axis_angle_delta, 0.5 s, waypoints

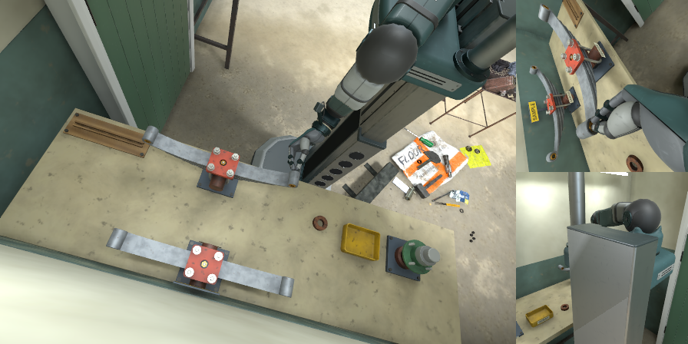R 197 371 163, -1 100 0, 54 0 -84, 0, tips 15 41 124, 24 50 125, 7 50 125. Base. Camera 382 739 866, -10 -41 -91, -95 -24 21

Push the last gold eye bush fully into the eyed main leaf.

position: 0.0 -1.8 0.0; rotation: -0.02 -0.11 -0.99 0.8; thumb: 0.0 0.4 -0.1; index: -0.1 -0.2 -0.1; middle: 0.0 -0.2 -0.1
base: 0.0 0.0 0.0
